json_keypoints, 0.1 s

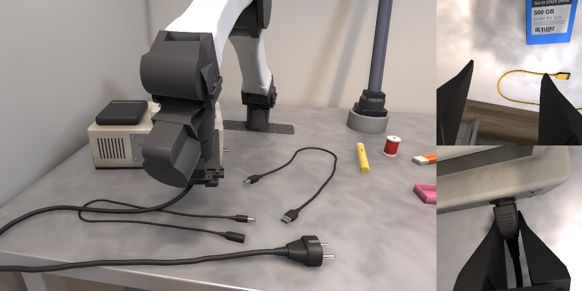R 339 -403 44, -50 -10 -86, -20 98 1, 19. L 396 296 112, 4 -4 -100, -2 100 -4, 75. Camera 818 -288 301, -89 -14 -43, -16 99 2
{"right": {"points": [399.3, -391.4, 146.9, 343.4, -422.0, 43.4, 335.5, -383.8, 43.7]}, "left": {"points": [390.5, 300.3, 232.3, 395.0, 343.3, 110.7, 396.8, 248.4, 114.3]}}

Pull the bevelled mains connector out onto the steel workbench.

{"right": {"points": [410.3, -386.5, 152.6, 361.5, -411.1, 44.8, 355.3, -382.8, 45.1]}}
